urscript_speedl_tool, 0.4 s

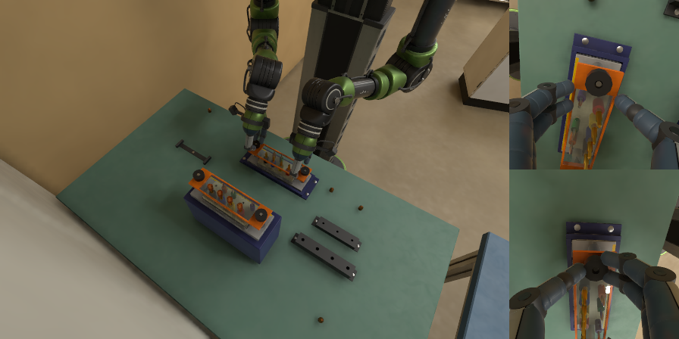R -8 675 520, 1 100 3, 45 -3 89, 16, tips 0 -17 144, 12 16 146, -12 16 146. L 124 678 431, 1 100 0, -46 0 -89, 45, tips 0 32 145, 12 -30 147, -12 -30 147. Base. Camera 763, -1 85 53, 100 2 0

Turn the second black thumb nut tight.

speedl(in_tool([0.000, 0.000, 0.000, 0.00, 0.00, 0.00]), a=5) # right
rq_move(253) # right
set_thumb([0.000, 0.000, 0.000]) # right
set_index([0.000, 0.000, 0.000]) # right
set_middle([0.000, 0.000, 0.000]) # right
speedl(in_tool([0.105, -0.059, 0.002, 0.00, 0.00, 0.00]), a=5) # left
rq_move(164) # left
set_thumb([0.000, 0.000, 0.000]) # left
set_index([0.000, 0.000, 0.000]) # left
set_middle([0.000, 0.000, 0.000]) # left
set_base([0.000, 0.000, 0.000])
